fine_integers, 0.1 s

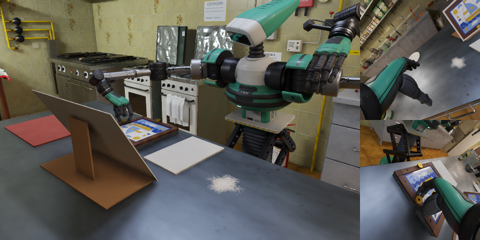R 490 -416 51, -2 3 -100, -47 88 3, 27, tips 15 26 124, 24 67 125, 6 67 126, -10 40 66, -21 39 60. L 379 366 307, 16 0 -99, -99 0 -16, 96, tips 15 12 123, 21 -106 124, 4 -106 125, -13 -107 122, -28 -104 102. Base. Camera 1163 598 468, -68 -65 -34, -69 72 -1
49000,-41635,5052,7661,-30349,-458,2664,1462,2555,12447,2407,6745,12537,626,6694,12580,-997,4020,6578,-2141,3892,5983,37931,36601,30680,-21433,21338,-1670,9600,1504,1199,12309,2109,-10567,12423,396,-10620,12530,-1255,-10690,12154,-2813,-10439,10221,0,0,0

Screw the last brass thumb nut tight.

48895,-41665,5093,5140,-30918,-414,1862,1463,3040,12447,2406,6259,12536,626,6333,12576,-992,4004,6533,-2116,3894,5997,37930,36590,30688,-21430,21336,-1670,9600,1504,1198,12309,2110,-10566,12423,396,-10620,12530,-1255,-10690,12154,-2813,-10439,10221,2,-8,0
